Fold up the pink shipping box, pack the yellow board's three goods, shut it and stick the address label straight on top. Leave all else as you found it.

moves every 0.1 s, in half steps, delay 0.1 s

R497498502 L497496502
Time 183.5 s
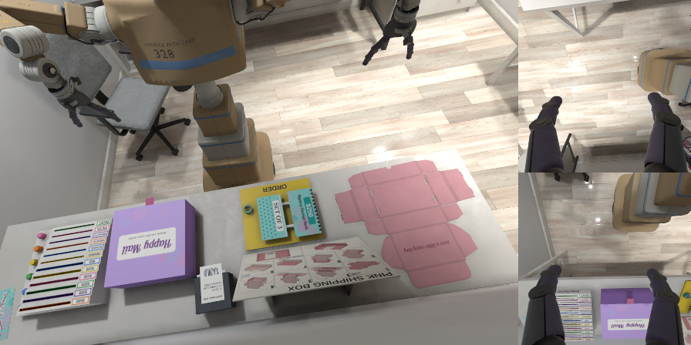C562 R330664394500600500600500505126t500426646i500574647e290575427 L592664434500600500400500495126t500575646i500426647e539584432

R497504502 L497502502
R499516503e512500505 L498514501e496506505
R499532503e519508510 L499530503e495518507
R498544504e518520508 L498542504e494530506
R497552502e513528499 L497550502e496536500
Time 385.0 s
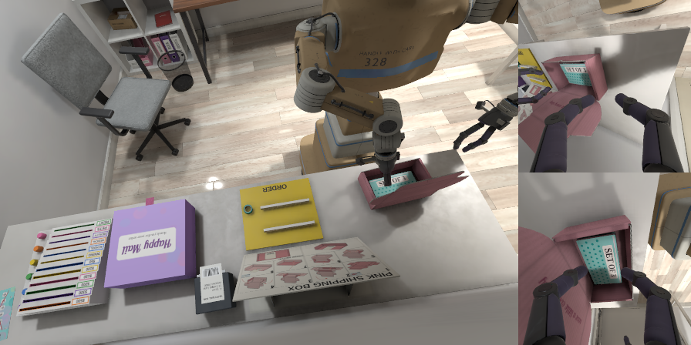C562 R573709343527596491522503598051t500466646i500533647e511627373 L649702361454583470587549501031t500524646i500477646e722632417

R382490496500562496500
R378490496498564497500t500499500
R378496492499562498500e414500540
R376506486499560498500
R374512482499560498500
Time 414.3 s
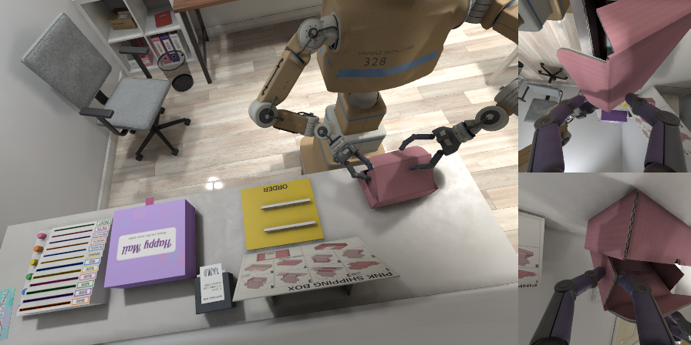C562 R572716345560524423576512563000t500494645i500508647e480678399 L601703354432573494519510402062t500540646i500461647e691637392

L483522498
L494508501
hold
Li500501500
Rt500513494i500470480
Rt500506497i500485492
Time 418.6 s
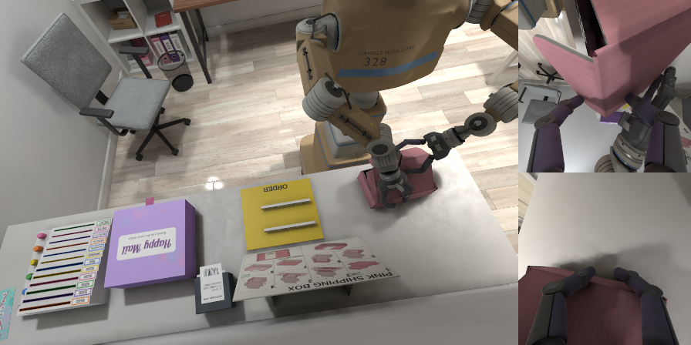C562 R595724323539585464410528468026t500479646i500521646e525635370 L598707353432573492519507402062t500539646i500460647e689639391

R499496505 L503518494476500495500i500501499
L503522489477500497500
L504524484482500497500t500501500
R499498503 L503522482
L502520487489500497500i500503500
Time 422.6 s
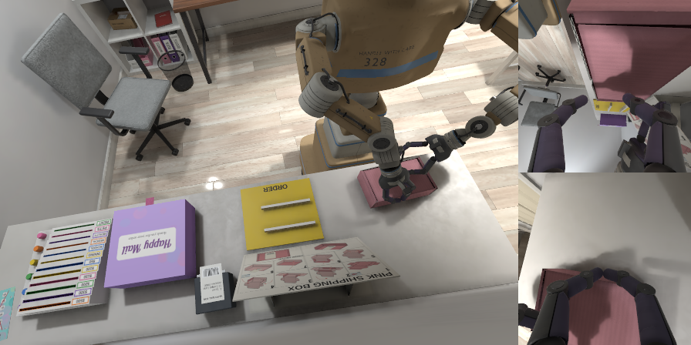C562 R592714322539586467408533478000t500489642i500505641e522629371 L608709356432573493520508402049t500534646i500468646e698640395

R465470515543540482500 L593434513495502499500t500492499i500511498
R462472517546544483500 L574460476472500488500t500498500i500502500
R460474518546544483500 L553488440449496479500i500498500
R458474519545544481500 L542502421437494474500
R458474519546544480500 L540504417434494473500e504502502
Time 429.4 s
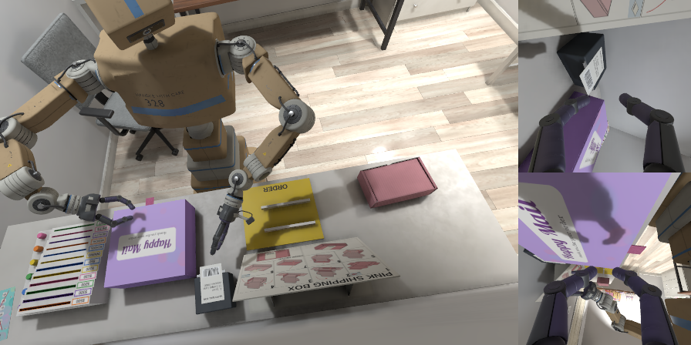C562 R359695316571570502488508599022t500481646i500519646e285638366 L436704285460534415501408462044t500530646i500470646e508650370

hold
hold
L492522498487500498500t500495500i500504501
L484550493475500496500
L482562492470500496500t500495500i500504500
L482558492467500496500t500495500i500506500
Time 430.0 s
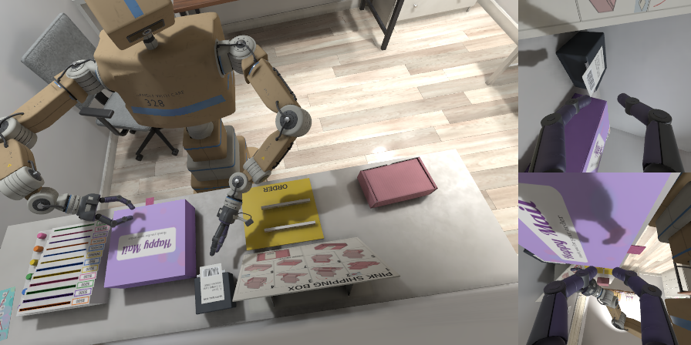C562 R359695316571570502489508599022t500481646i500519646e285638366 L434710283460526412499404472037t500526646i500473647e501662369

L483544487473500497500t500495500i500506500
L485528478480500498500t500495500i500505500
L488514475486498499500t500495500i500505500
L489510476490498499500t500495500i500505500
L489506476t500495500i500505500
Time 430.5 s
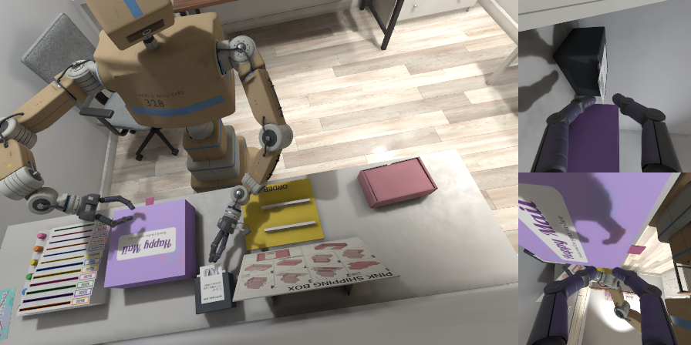C562 R359695316571570502488508599022t500481646i500519646e285638366 L430719277460510409497400491021t500518646i500480647e487676370

L490502478t500495500i500506500
L495498487t500495500i500506500
Lt500495500i500506500
Lt500495500i500506500
Lt500495500i500506500
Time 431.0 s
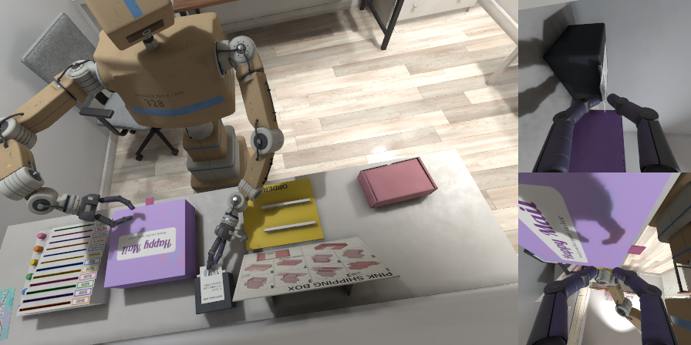C562 R359695316571570502488508599022t500481646i500519646e285638366 L428720273461509408497400492005t500510646i500489647e483677369

Lt500495500i500506500
L501494502t500498499i500503498
L503490501504500500500t500494497i500510495
L502486499510500501500t500489494i500517491
L503480501515500503500t500488494i500519490
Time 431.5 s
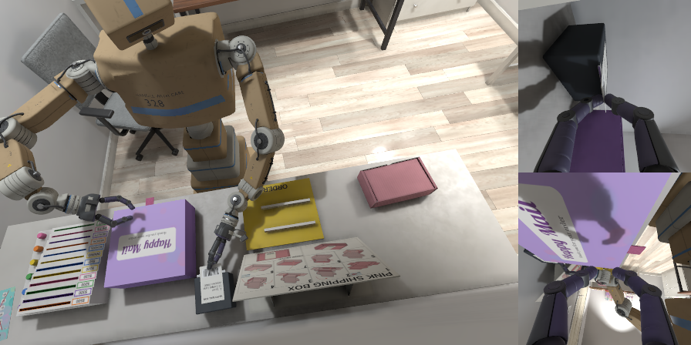C562 R359695316571570502488508599022t500481646i500519646e285638366 L428719273461511409497401489000t500506646i500493646e485675368

L503474501520500502500
L503470498520500502500
L502468499515500503500
L503466501511500503500
L503464501e511466491
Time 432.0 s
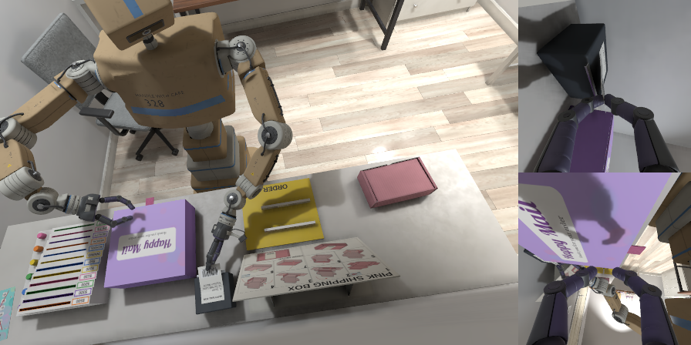C562 R359695316571570502488508599022t500481646i500519646e285638366 L428713272461523411499403475000t500506645i500494646e492664366

L501460502500502500500
L500460504495502499500
L501456506487500498500
L501456509482500497500
L501462509483500498500
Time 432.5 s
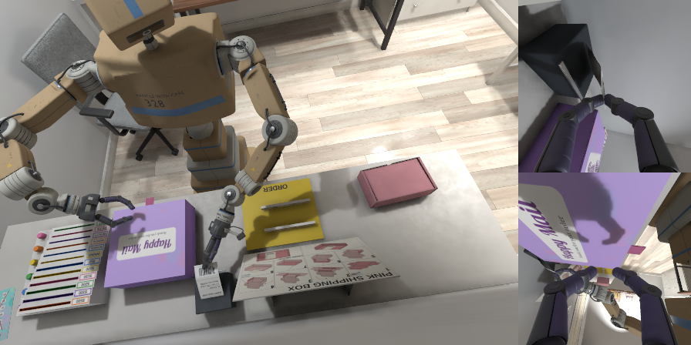C562 R359695316571570502488508599022t500481646i500519646e285638366 L428702273460518410498402481000t500506645i500494646e495659365

L500466512486500499500
L496462533487500498500
L488456560490502499500
L475468581493508500500
L462488595496516500500e513500506
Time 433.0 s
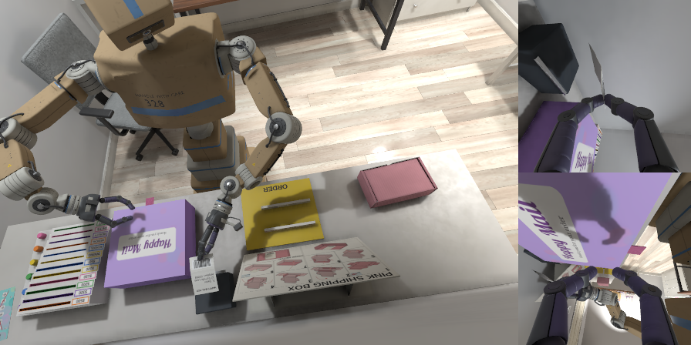C562 R359695316571570502488508599022t500481646i500519646e285638366 L426693281460510409497401490000t500506645i500494646e500657367

L456502599498518501500e511516512
L454502600498520501500e512530516
L452502601498522501500e509534516
L454502600498522501500
L456502599498520501500e504542519
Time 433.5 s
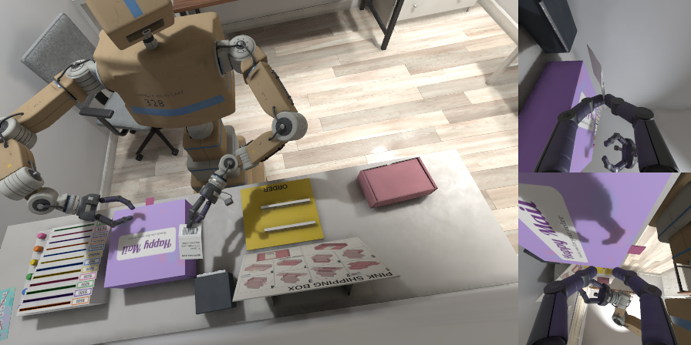C562 R359695316571570502488508599022t500481646i500519646e285638366 L414694307445510417495400492000t500506645i500494646e503663370

L459500593498518501500e500544521
L472500560498512501500
L489498525
hold
hold
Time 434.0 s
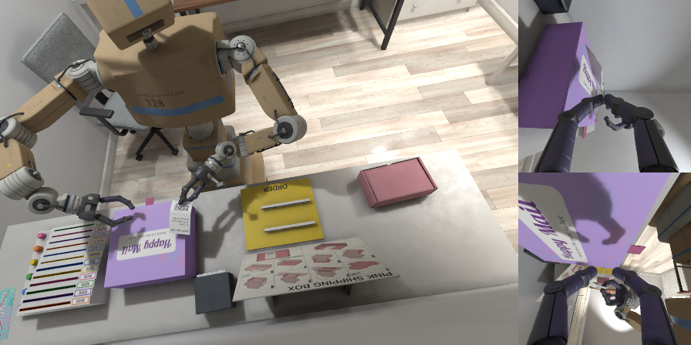C562 R359695316571570502488508599022t500481646i500519646e285638366 L407694323437509423495400493000t500506645i500494646e503669373

hold
hold
B500503501
B500510503
B499522506
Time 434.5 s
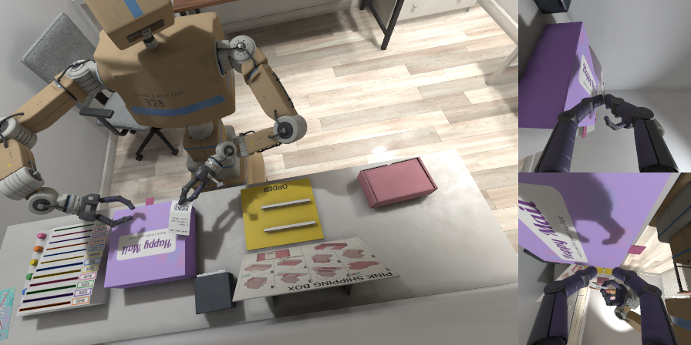C562 R359695316571570502488508599022t500481646i500519646e287638366 L408694323437509423494400493000t500506645i500494646e505669374

B499533509
B499543512
B498553515
B498560518
B498565519
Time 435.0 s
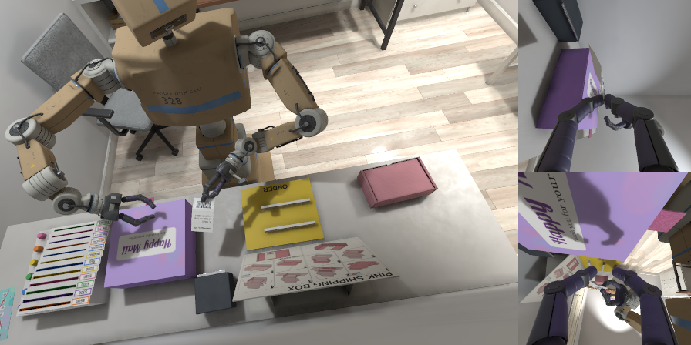C562 R386695316571570505484508598022t500481646i500519646e314638362 L434694325440509421495400493000t500506645i500494646e532669381

B497568520
Lt500488494i500517492 B497569520
B498565519
B498562518
B498556516
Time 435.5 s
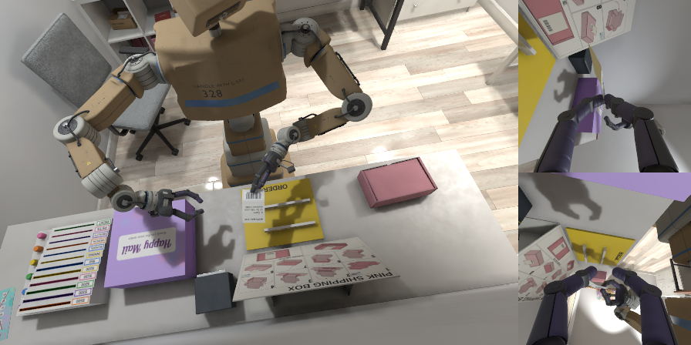C562 R433695319570570511477508597022t500481646i500519646e354638360 L480694332446509416496400492000t500505645i500494646e569669393

B498548514
B498539511
B499528508
B500516505
B500508502
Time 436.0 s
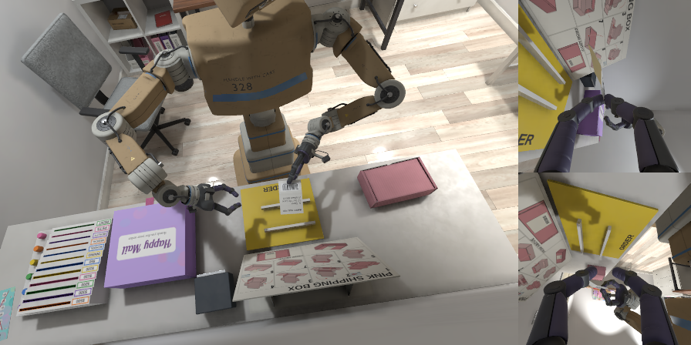C562 R456695322570570513473508596022t500481646i500519646e375638360 L503694337449509414496400492000t500505645i500494646e589669401

B501509502
B503519505
B504532509
B505543512
B507552515
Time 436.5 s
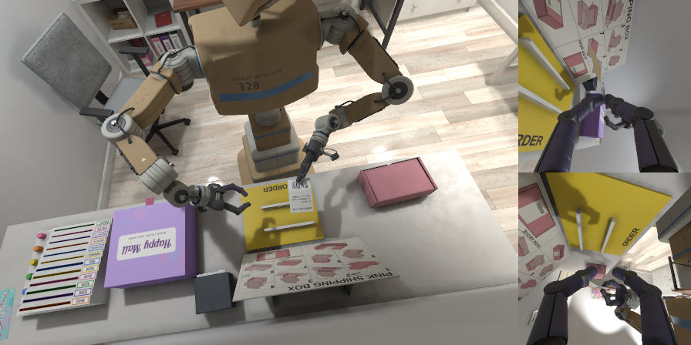C562 R468695323570570515471508595022t500481646i500519646e390638358 L514694338451509413496400492000t500505645i500494646e603669406

B508559516
B508565518
B507565518
B508568519
B508566519
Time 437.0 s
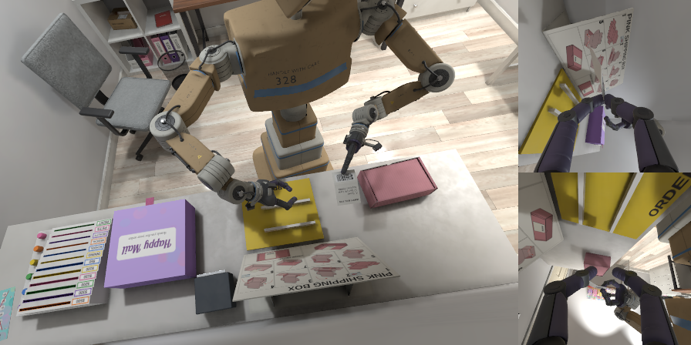C562 R508695325569570519465508593022t500481646i500519646e429638356 L554694344456509410496400492000t500505645i500494646e639669417

B507562518
B507557516
B506549514
B505538511
B503528508
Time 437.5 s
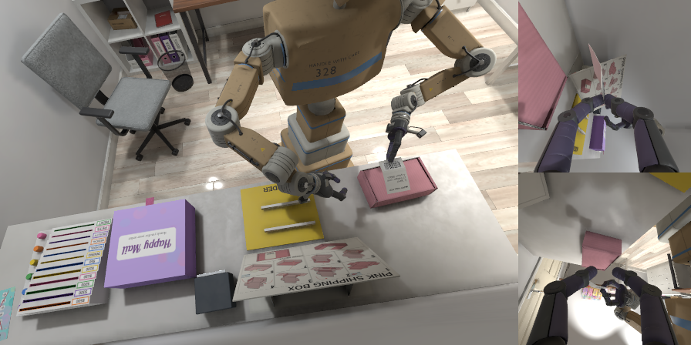C562 R546695330567571523460508591022t500481646i500519646e462638356 L590694351462509408497400492000t500505645i500494646e668669428

B502517504
hold
hold
hold
hold
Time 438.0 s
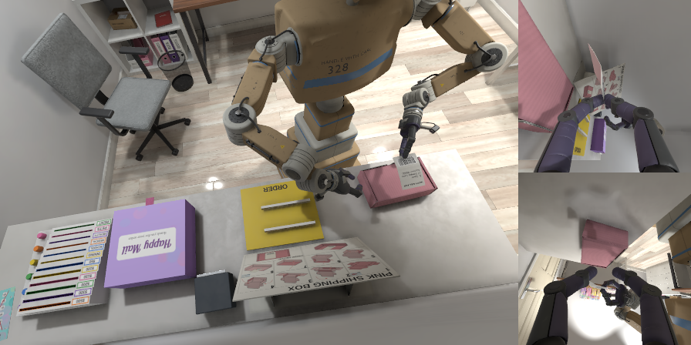C562 R552695331567570524459508591022t500481646i500519646e467638357 L596694353463509408497400492000t500505645i500494646e672669430

hold
L487536510500498500500
R508500502500502500500 L473572513500496500500
R544512500500510500500 L476570511
R585524500503516501500 L494544506
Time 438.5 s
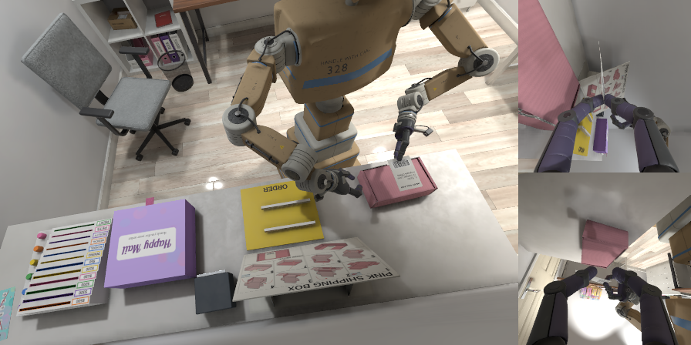C562 R554696331567570523460508591022t500481646i500519646e469639356 L593704354464509407497400491000t500505645i500494646e666679431

R610532499503520501500 L502534503
R616534498501524502500 L504532502503500501500
R615534499501524502500 L499522503515500503500e502488492
R603532499503522501500 L499512503529500506500e518462483
R575530498500514500500 L498508501536500507500
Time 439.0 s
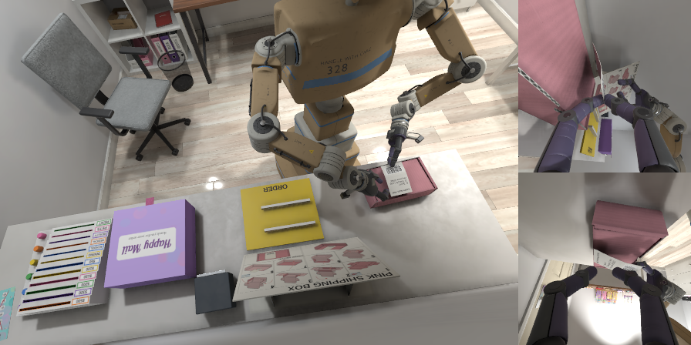C562 R582705330570571513477505597022t500481646i500519646e490647353 L592713354464515408499401485000t500505645i500494646e666678430

R544528500 L498506501536502507500
R526526501 L498502501536502507500
R522528501 L498498501535500505500
R522526501 L500498500533500506500
R522526501 L502498499531500505500
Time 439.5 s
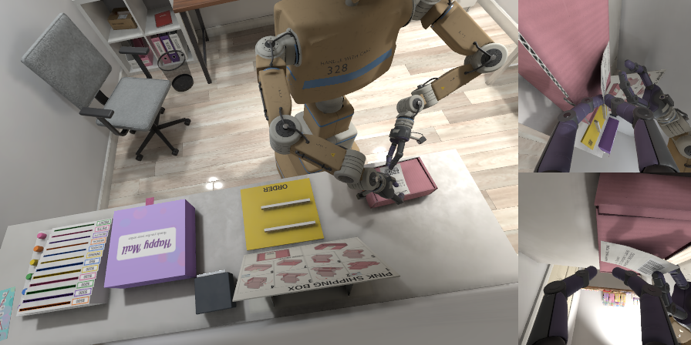C562 R593713329570571510481505598022t500481646i500519646e500651354 L592715354462541417505411455000t500505645i500494646e672664426

R513524502 L501498502521500504500
R504522502 L499498503
R498516504
R497512502
R497512502
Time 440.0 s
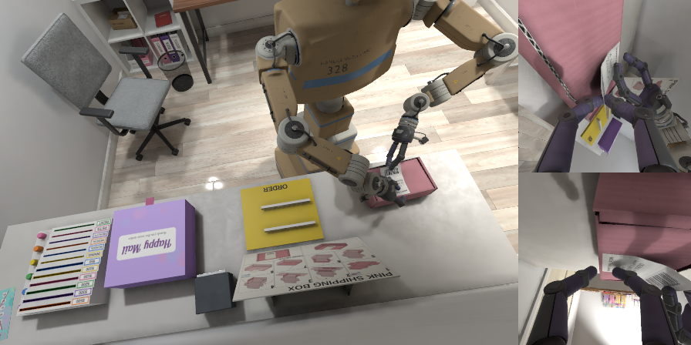C562 R596719329570571510481505598022t500481646i500519646e503654355 L593715354461549422507417444000t500505645i500494646e672659425

R497516502
hold
Ri500501502
hold
Ri500501503
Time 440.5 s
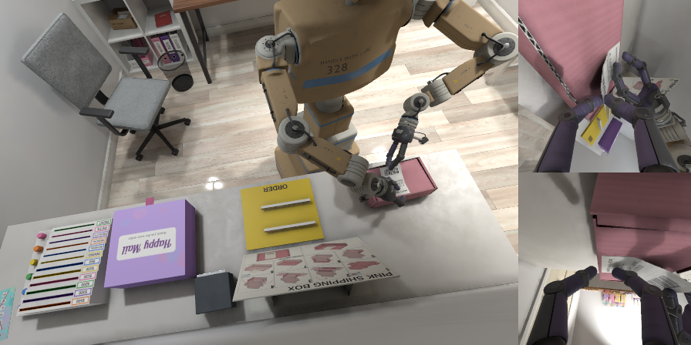C562 R596719329571570510481505598021t500481646i500519645e503654356 L593715354461549422507417444000t500505645i500494646e672659424

Lt500491495i500513494
Lt500497498i500504498
Ri500502503 Lt500501500i500499500
Lt500503500i500497500
Lt500505500i500495500
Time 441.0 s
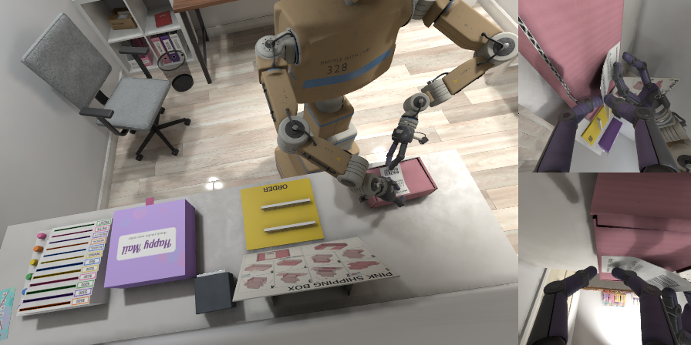C562 R596719329571570510481505598021t500481646i500518646e503654356 L593715354461549422507417444000t500507645i500492646e672659424

Ri500503503 Lt500508500i500492500
Li500492500
Lt500504501i500493500
Ri500503503 Li500495500
L499498505
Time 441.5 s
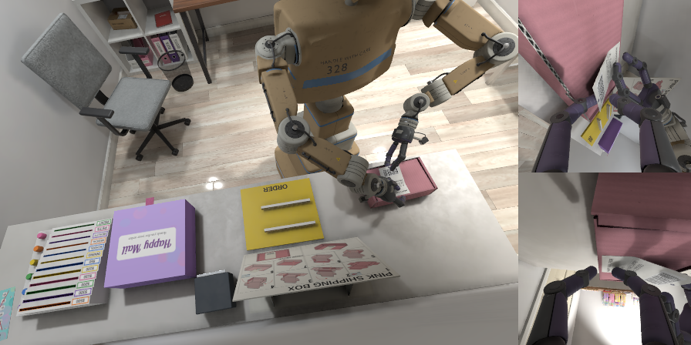C562 R596719329571570510481505598021t500481646i500519646e503654355 L593715354461549422507417444016t500515646i500483647e672659424

L499498510
Ri500504503 L498498513i500499500
L496498514i500500499
L496498514
L497496515i500501500
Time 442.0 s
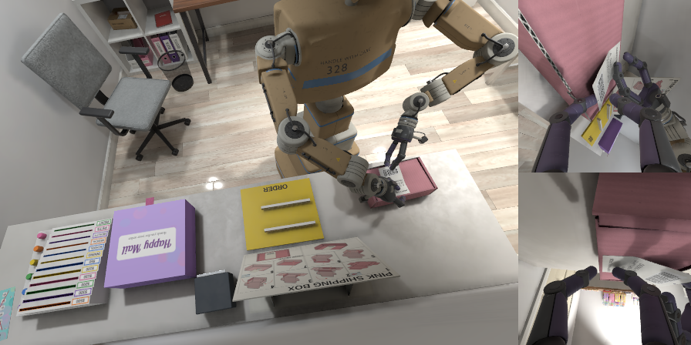C562 R596719329571570511481505598022t500481646i500519647e503654355 L593715355462549422507417445017t500515646i500483647e672660425

Ri500503502 L496496516
L496496516i500502499
L495498519
L493498525
L498496520i500501500
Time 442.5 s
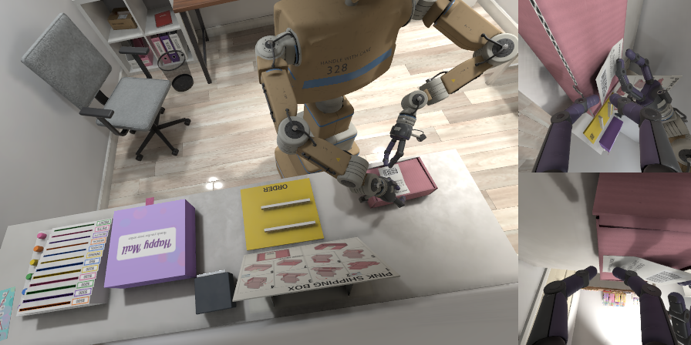C562 R596719329571570510481505598022t500481646i500519647e503654355 L592715358461549422507417444014t500516646i500485646e673660426

R498516501 L497498515
Le499496498
hold
Ri500503502
L499498503
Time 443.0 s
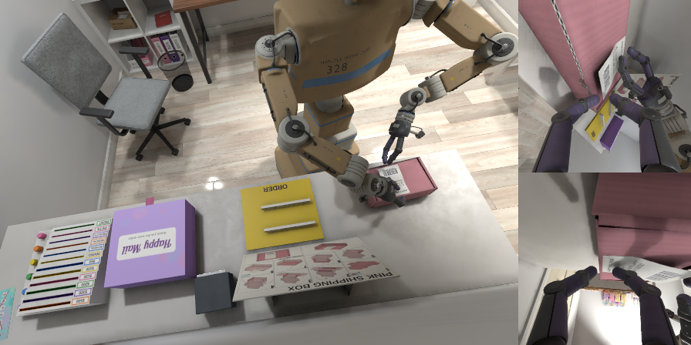C562 R596719329571570510481505598022t500481646i500519647e504654356 L592715360461549422507417444014t500516646i500485647e673660426

R498512504 L504496507t500505500i500494500
R496494509502502503500 L526484529t500517500i500482500
R494476517505502504500 L553472548t500524500i500475500
R492470539508500502500 L582458547499500498500
R489476557513500502500i500499499 L601450532500502496500
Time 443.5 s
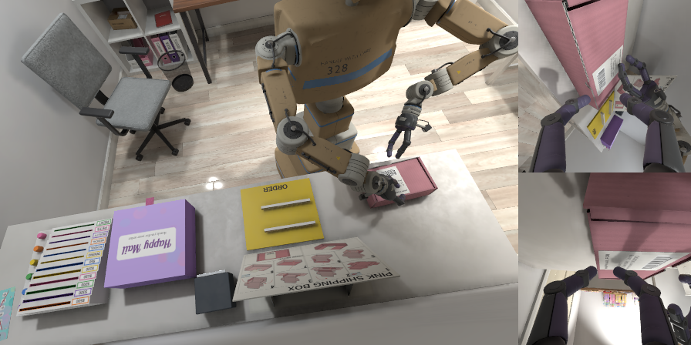C562 R595716332570571512482501598024t500481646i500521649e501653355 L602710367462549422507417444057t500538646i500464647e683656437

R485486566515500503500i500498498 L613454520499506491500e559420595
R486492564513500502500 L618462513498508485500i500499500
R488510548511498503500 L621464509499510478500
R494524529510498501500 L620466508498512473500
R495526515 L621468507498512473500
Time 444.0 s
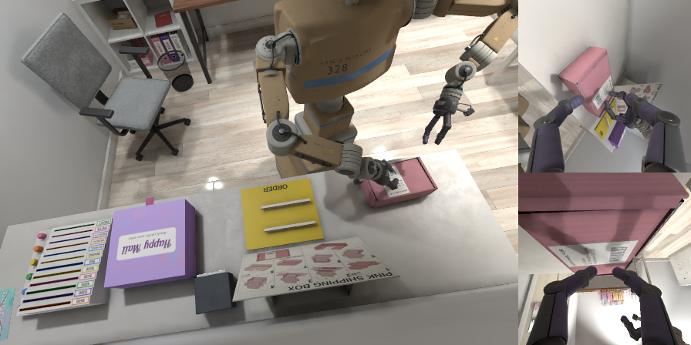C562 R592718346568570521482489598022t500481646i500519647e495656355 L637700371464554424487417446064t500540646i500460647e694640463

R496518505503500501500 L614470506498512476500
R497512502 L572480505500508484500
R498514504497500499500 L523492503500502493500
R496514505485500497500
R495514507470500496500t500497502
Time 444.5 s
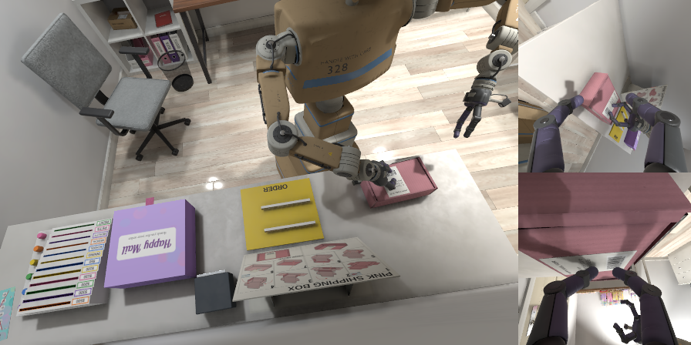C562 R593719346569570517482494598020t500483645i500519647e494658355 L650697371466557425477418448064t500540646i500460647e695638473

R494514510462500494500
R495510507465500495500t500496502e476506502
R495510503478500499500e489502502
R495512499491500501500t500500499i500502502
hold
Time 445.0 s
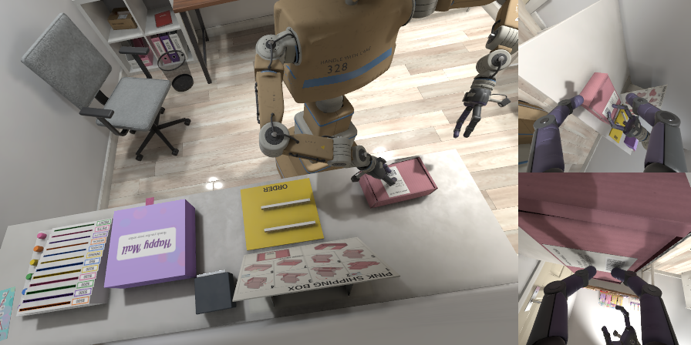C562 R593720348572569501482517597021t500479646i500517645e488659356 L649697371466557425477418448064t500540646i500460647e695638472

Rt500501500i500503503
Ri500504503
Ri500505504
L499496498
R495512496i500506504
L497498499
Ri500506504
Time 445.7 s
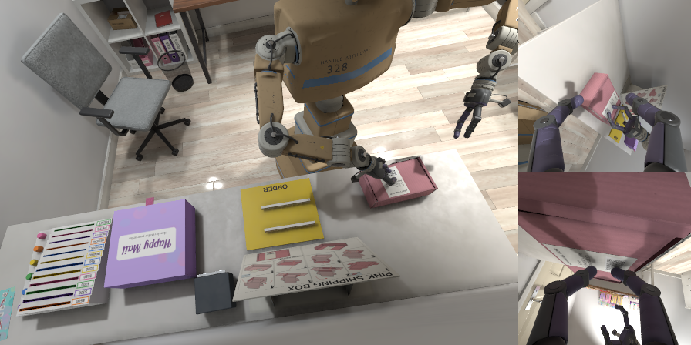C562 R593719347573569502482517597020t500480646i500517646e488659356 L649697371466557425477418448064t500540646i500460647e695637472

Ri500507504
hold
R493498500t500489500i500520503
R486472499499502503500t500481500i500531501
R464446502502500503500i500533499
R432426507505500501500i500515498
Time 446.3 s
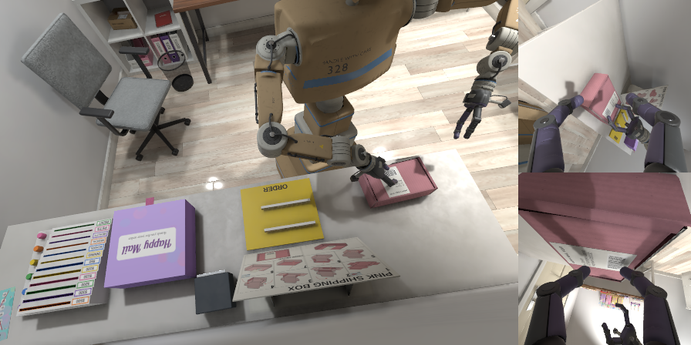C562 R589714347571570502482516597062t500464646i500543648e485656355 L650697371466557425477418448064t500540646i500460647e695638472

R405426506508500502500i500497499
R396430504510498501500i500491500
R392436500508498502500i500492500
R385444497505500501500
R381452494
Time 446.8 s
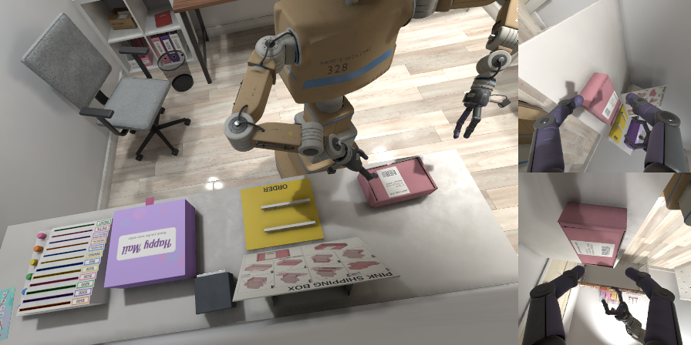C562 R563697347571571505483510598061t500461646i500539647e460646359 L649697371466557425477418448064t500540646i500460647e695638472

R380460492503498501500
R404470493
R452484497
R488494500
hold
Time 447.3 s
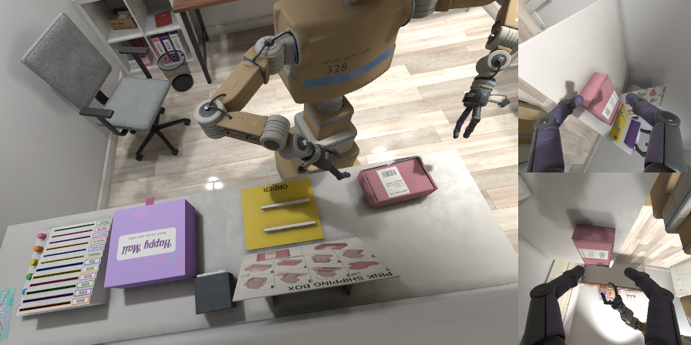C562 R544692346570571507482509598060t500461646i500538647e446642368 L649697371466557425477418448064t500540646i500460647e695638472

hold
hold
hold
hold
hold
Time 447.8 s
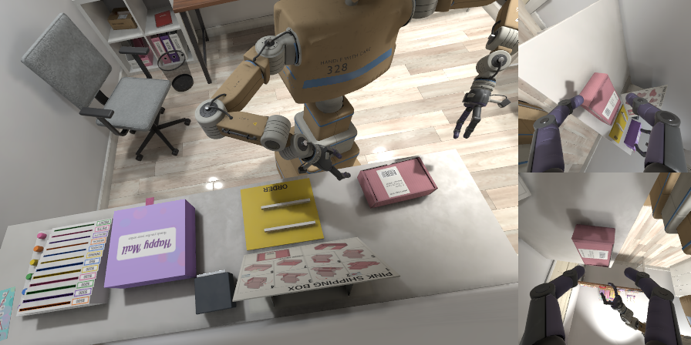C562 R544692346570571507482509598060t500461646i500538647e446642368 L649697371466557425477418448064t500540646i500460647e695638472

hold
hold
hold
hold
hold
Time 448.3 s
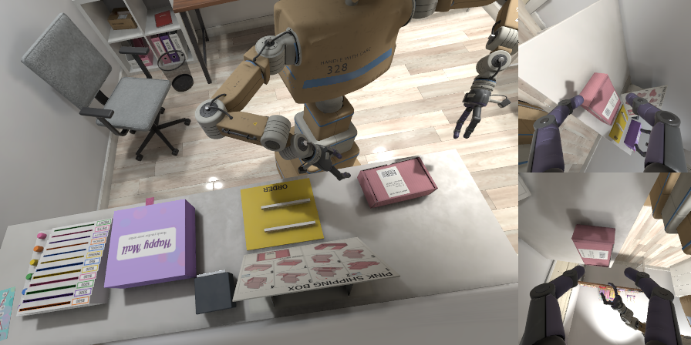C562 R544692346570571507482509598060t500461646i500538647e446642368 L649697371466557425477418448064t500540646i500460647e695638472

done
